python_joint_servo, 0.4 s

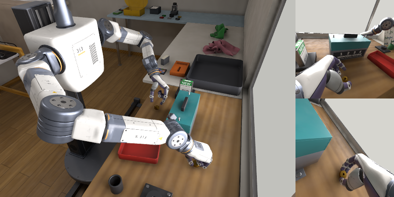R joints 95 35 -119 75 90 -29 16, 691 -186 17, 1 0 -100, 88 47 1, 18, tips 14 29 124, 24 60 125, 6 62 125, -10 43 56, -22 42 51. L joints 34 61 -60 131 35 -39 87, 435 80 46, -4 -71 -71, -100 6 0, 23, tips 15 -21 124, 16 -73 125, 6 -44 74, -10 -40 66, -21 -39 60. Torso joints 570. Base. Camera 692 -637 659, -31 72 -62, 93 37 -3
right.servo_j([1.650, 0.618, -2.071, 1.312, 1.579, -0.513, 0.278])
right.gripper.move(0.018)
right.move_thumb(0.014, 0.029, 0.124)
right.move_index(0.024, 0.060, 0.125)
right.move_middle(0.006, 0.062, 0.125)
right.move_ring(-0.010, 0.043, 0.056)
right.move_little(-0.022, 0.042, 0.051)
left.servo_j([0.601, 1.056, -1.048, 2.290, 0.618, -0.674, 1.518])
left.gripper.move(0.023)
left.move_thumb(0.015, -0.021, 0.124)
left.move_index(0.016, -0.073, 0.125)
left.move_middle(0.006, -0.044, 0.074)
left.move_ring(-0.010, -0.040, 0.066)
left.move_little(-0.021, -0.039, 0.060)
torso.move(0.570)
base.move(0.000, 0.000, 0.000)

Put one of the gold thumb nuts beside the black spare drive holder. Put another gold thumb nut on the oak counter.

right.servo_j([1.646, 0.616, -2.071, 1.309, 1.580, -0.511, 0.277])
right.gripper.move(0.003)
right.move_thumb(0.016, 0.042, 0.121)
right.move_index(0.023, 0.053, 0.122)
right.move_middle(0.006, 0.057, 0.123)
right.move_ring(-0.011, 0.042, 0.056)
right.move_little(-0.022, 0.042, 0.050)
left.servo_j([0.575, 1.043, -1.067, 2.257, 0.577, -0.641, 1.519])
left.move_thumb(0.015, -0.020, 0.124)
